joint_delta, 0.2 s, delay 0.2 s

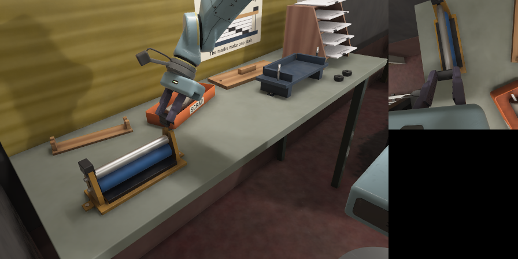R joints -39 42 -16 94 55 57 52, 544 385 127, 0 64 -76, 100 0 0, 30. Torso joints 423. Camera 65 682 410, 67 -54 -52, -66 -75 -7

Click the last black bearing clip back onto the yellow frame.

R505506501511540507455471
